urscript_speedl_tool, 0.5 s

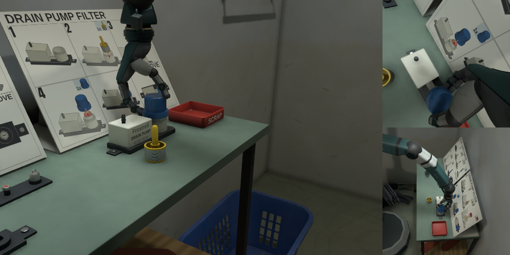R -84 225 799, 58 80 -15, -77 60 21, 59, tips 15 9 125, 22 82 125, 4 83 125. Base. Camera 1122, 1 33 94, 100 -2 0

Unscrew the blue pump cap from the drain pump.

speedl(in_tool([0.003, -0.001, 0.001, 0.00, -0.39, -0.51]), a=5)
rq_move(138)
set_thumb([-0.001, -0.008, 0.003])
set_index([0.000, 0.005, 0.002])
set_middle([-0.001, 0.003, 0.001])
set_base([0.000, 0.000, 0.000])
